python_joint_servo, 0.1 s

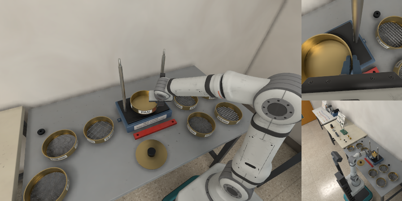R joints -15 4 118 -34 39 68, 546 52 889, 46 -24 -86, -49 -87 -1, 5. Torso joints 278. Base. Camera 68 422 1489, 59 -40 -70, -53 -85 3
arm.servo_j([-0.269, 0.069, 2.063, -0.596, 0.687, 1.187])
arm.gripper.move(0.005)
torso.move(0.278)
base.move(0.000, 0.000, 0.000)

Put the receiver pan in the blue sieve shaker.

arm.servo_j([-0.248, 0.132, 2.004, -0.606, 0.694, 1.227])
arm.gripper.move(0.000)
